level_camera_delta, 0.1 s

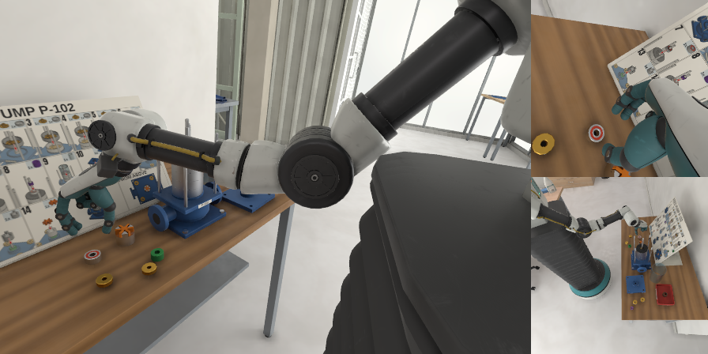R -304 356 471, 0 100 0, -100 0 -7, 41, tips 15 18 124, 24 75 125, 7 75 125, -10 40 66, -21 39 59. Base. Camera 435, 4 42 91, 99 -10 0

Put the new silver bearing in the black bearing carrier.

R499517498500499500501t500500500i500500500l499500500 B500500500
